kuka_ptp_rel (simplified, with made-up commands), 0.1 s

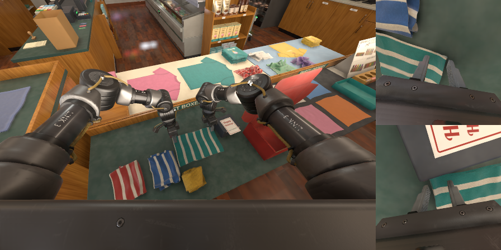R joints 82 -2 -127 51 -65 12 38, 590 -147 829, -4 -18 -98, -93 -34 10, 40. L joints 83 7 -124 77 -52 11 92, 508 84 828, -14 -11 -98, 93 33 -17, 40. Torso joints 818. Base. Head 0 54. Camera 124 0 1504, 58 0 -81, 0 -100 0

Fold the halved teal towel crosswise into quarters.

R: PTP_REL {A1 1.40, A2 1.49, A3 0.99, A4 4.48, A5 0.06, A6 -1.66, A7 0.40}
L: PTP_REL {A1 1.37, A2 0.05, A3 -0.23, A4 1.32, A5 -0.08, A6 0.07, A7 -0.44}
